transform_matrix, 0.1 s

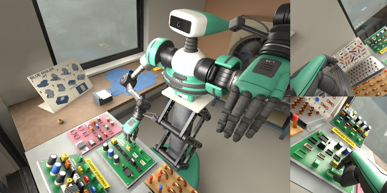R 402 -53 46, 1 1 -100, 100 0 1, 2, tips 15 34 125, 16 59 126, 7 44 68, -10 41 61, -22 41 55. L 439 388 539, 0 0 -100, -100 0 0, 96, tips 15 12 123, 21 -106 124, 4 -106 125, -13 -107 122, -28 -104 102. Base. Camera 775 449 783, -56 -60 -57, -73 69 0
right matrix: 0.000 1.000 0.010 0.402 1.000 0.000 0.007 -0.053 0.007 0.010 -1.000 0.046; gripper: 0.002; thumb: 0.015 0.034 0.125; index: 0.016 0.059 0.126; middle: 0.007 0.044 0.068; ring: -0.010 0.041 0.061; little: -0.022 0.041 0.055
left matrix: 0.001 -1.000 0.000 0.439 -1.000 -0.001 -0.001 0.388 0.001 0.000 -1.000 0.539; gripper: 0.096; thumb: 0.015 0.012 0.123; index: 0.021 -0.106 0.124; middle: 0.004 -0.106 0.125; ring: -0.013 -0.107 0.122; little: -0.028 -0.104 0.102
base: 0.000 0.000 0.000

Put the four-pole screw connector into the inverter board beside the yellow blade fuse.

right matrix: 0.010 1.000 0.007 0.402 1.000 -0.010 0.013 -0.054 0.013 0.007 -1.000 0.042; gripper: 0.000; thumb: 0.016 0.040 0.124; index: 0.017 0.053 0.125; ring: -0.010 0.040 0.061; little: -0.021 0.041 0.055
